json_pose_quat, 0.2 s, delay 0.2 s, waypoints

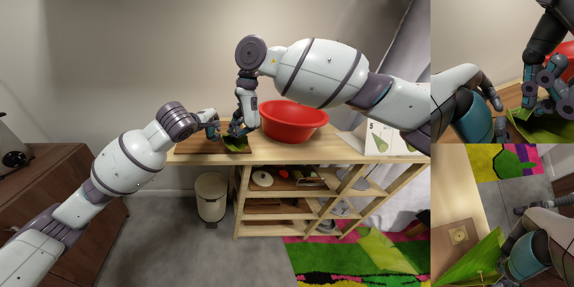R 735 -63 123, 33 48 -81, -70 -45 -56, 0, tips 21 51 152, 25 65 154, 9 56 78. L 781 -12 87, 32 -38 -87, -92 8 -38, 1, tips 24 -42 133, 27 -74 135, 9 -54 92. Base. Head 0 36. Camera 266 0 403, 81 0 -58, 0 -100 0
{"right": {"position": [0.735, -0.063, 0.123], "rotation": [0.305, -0.851, 0.425, -0.043], "gripper": 0.000, "thumb": [0.021, 0.051, 0.152], "index": [0.025, 0.065, 0.154], "middle": [0.009, 0.056, 0.078]}, "left": {"position": [0.781, -0.012, 0.087], "rotation": [0.001, -0.628, 0.735, -0.257], "gripper": 0.001, "thumb": [0.024, -0.042, 0.133], "index": [0.027, -0.074, 0.135], "middle": [0.009, -0.054, 0.092]}, "base": [0.000, 0.000, 0.000], "head": [0.000, 0.620]}

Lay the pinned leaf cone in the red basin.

{"right": {"position": [0.735, -0.064, 0.123], "rotation": [0.309, -0.849, 0.427, -0.042], "thumb": [0.029, 0.074, 0.142], "index": [0.030, 0.040, 0.142], "middle": [0.009, 0.056, 0.079]}, "left": {"position": [0.781, -0.012, 0.085], "rotation": [-0.134, -0.622, 0.697, -0.330], "gripper": 0.000}, "base": [0.001, 0.000, 0.000], "head": [-0.004, 0.621]}
